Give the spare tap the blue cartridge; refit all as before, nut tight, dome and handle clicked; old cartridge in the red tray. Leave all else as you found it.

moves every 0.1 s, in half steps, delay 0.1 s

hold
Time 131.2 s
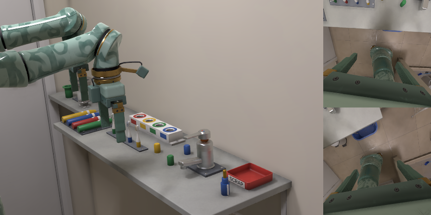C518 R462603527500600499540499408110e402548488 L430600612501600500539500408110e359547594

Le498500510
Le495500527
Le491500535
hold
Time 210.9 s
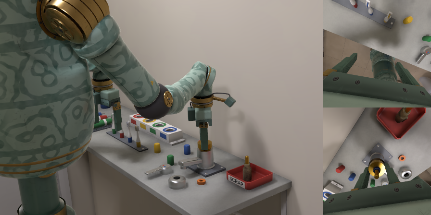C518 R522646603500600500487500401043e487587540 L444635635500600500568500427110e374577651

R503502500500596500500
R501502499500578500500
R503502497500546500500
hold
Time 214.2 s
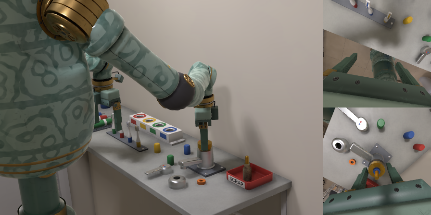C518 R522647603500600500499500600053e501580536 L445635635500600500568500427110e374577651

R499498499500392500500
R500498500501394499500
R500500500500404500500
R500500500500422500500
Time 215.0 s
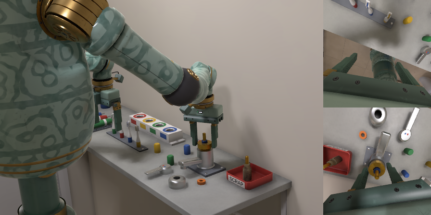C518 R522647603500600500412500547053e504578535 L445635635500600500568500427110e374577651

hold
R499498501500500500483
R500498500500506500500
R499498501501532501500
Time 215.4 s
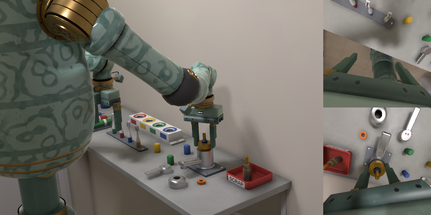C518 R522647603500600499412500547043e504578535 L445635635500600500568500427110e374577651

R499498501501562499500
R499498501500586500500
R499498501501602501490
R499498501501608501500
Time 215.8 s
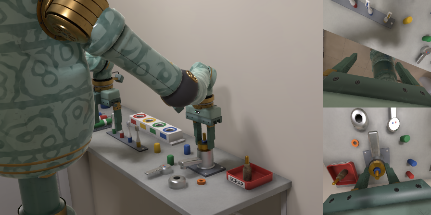C518 R522647603500600499445501584043e503578535 L445635635500600500568500427110e374577651

R499498501501610501500
R499498501501610501500
R499498501501608501500
R499498501503608500500
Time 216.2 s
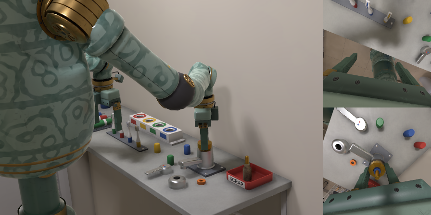C518 R522647603500600499523501597043e501580536 L445635635500600500568500427110e374577651

R499498501503610500500
R499498501501610501500
R499498501500604500500
R499498501501578499500
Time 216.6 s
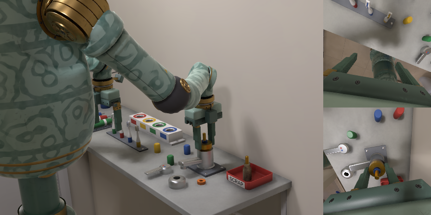C518 R522647603500600499586500551043e498582536 L445635635500600500568500427110e374577651

R499498501501552499500
R499498501500540500500
R499498501501536499500
R499498501501536499500
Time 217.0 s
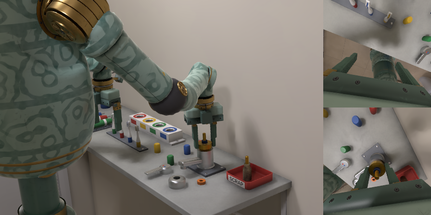C518 R522647603500600499599500513043e496583537 L445635635500600500568500427110e374577651

R500498503500540500500
R500498503500566500500
R500498503501592499500
R500498503500606500500e487506504
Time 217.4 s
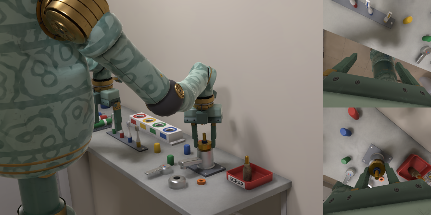C518 R522647603500600499596500472043e494584538 L445635635500600500568500427110e374577651

R499498501500608500500
R500498500501608499500
R500498500500610500500
R500498500500610500500
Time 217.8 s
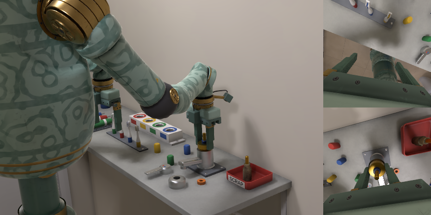C518 R522647603500600499546500411043e491586539 L445635635500600500568500427110e374577651

R500498500500608500500
R500498500500608500500
R500498500500608500500e480502510
R500498500500596500500
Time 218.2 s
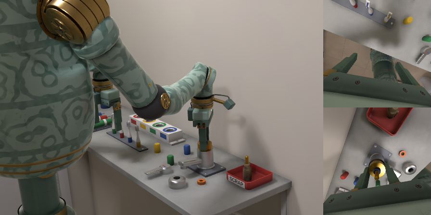C518 R522647603500600500468500405043e485587542 L445635635500600500568500427110e374577651

R501498499500578500500
R501498499500546500500
hold
hold
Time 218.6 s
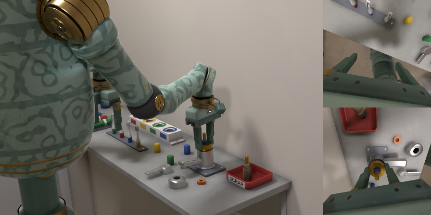C518 R522647603500600500428500430043e482588544 L444635635500600500568500427110e374577651

hold
R500498497500502500510
R500498497500498500500
R499500499500468500500
R500500500500436500500
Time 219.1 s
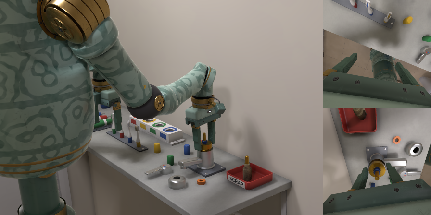C518 R522647603500600500428500430053e482588543 L445635635500600500568500427110e374577651

R499500501500410500500
R499498501500398500500
R500498500500392500500e529494484
R500500500500392500500
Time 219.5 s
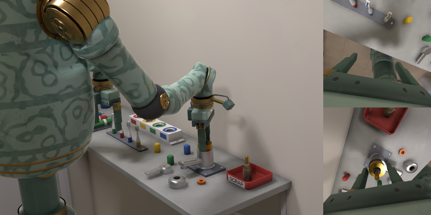C518 R522647603500600500481500402053e485587541 L445635635500600500568500427110e374577651

R499500499500392500500
R499498499500390500500
R500498500500392500500
R500500500500392500500
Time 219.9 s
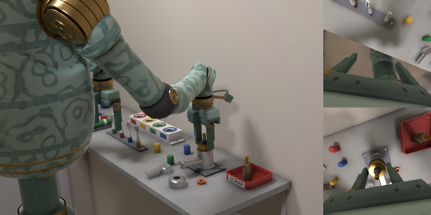C518 R522647603501600500558499419053e491586539 L445635635500600500568500427110e374577651

R500500500500390500500
R500498500500390500500
R500498500500392500500
R500498500500392500500
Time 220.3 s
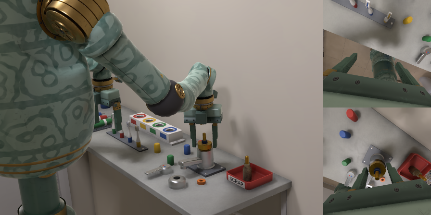C518 R522647603500600500599500486053e495584537 L445635635500600500568500427110e374577651

R499500499500392500500
R499500499500392500500
R500498500500390500500
R500498500500390500500
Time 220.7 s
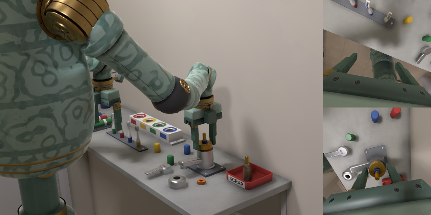C518 R522647603500600500579500562053e498582536 L445635635500600500568500427110e374577651

R500500500500392500500
R500500500501392499500
R499498499501390499500
R499498499500390500500
